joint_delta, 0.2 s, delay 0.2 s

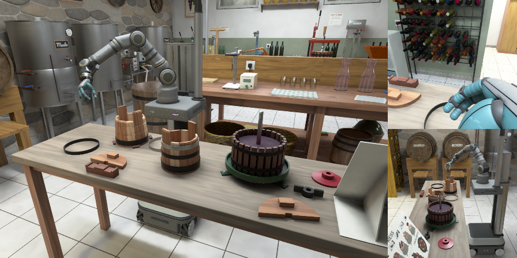R joints 53 29 5 93 55 65 -53, 460 -214 216, 5 66 -75, 99 -15 -7, 28, tips 13 19 104, 20 60 105, 5 60 105. Torso joints 539. Base. Camera 1383 740 514, -86 -37 -36, -39 92 0

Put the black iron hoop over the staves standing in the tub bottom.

R500499500501500500500499t500500500i500500500m500500500 B496406499
